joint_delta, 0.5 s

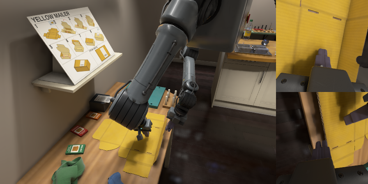R joints 26 9 -119 94 9 -76 5, 125 78 900, 33 14 -93, 90 25 36, 3. L joints 12 44 -67 93 -41 -22 32, 224 145 861, -9 -41 -91, -94 -26 21, 0. Torso joints 764. Base. Camera -139 789 1569, 47 -72 -51, -84 -55 0

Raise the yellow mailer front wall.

R499485505494499467497537 L501512506526488493515500 B500500500
